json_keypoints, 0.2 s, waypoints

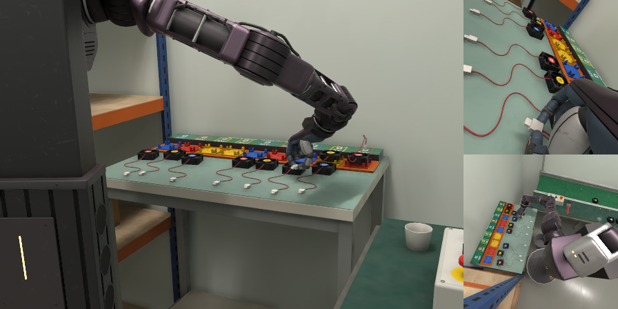R 215 -515 32, -4 13 -99, 82 58 4, 4, tips 15 26 90, 15 47 92, 5 38 53, -8 35 48, -18 34 43. Base. Camera -962 -442 379, 97 7 -25, 6 -100 -3
{"arm": {"points": [220.1, -530.7, 151.1, 205.6, -521.6, 31.7, 225.1, -507.9, 32.8], "thumb": [14.7, 25.7, 90.4], "index": [15.4, 46.6, 92.3], "middle": [5.5, 37.7, 52.9], "ring": [-8.3, 34.9, 47.6], "little": [-18.0, 34.0, 43.2]}, "base": [0.0, 0.0, 0.000]}

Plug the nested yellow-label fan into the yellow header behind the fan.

{"arm": {"points": [248.1, -554.7, 178.9, 242.3, -546.2, 58.9, 261.2, -539.8, 60.2], "thumb": [14.7, 27.7, 89.3], "index": [16.4, 42.3, 90.0], "middle": [5.5, 37.4, 55.1], "ring": [-8.1, 35.7, 48.6], "little": [-17.9, 34.8, 44.2]}, "base": [0.0, 0.1, 0.000]}
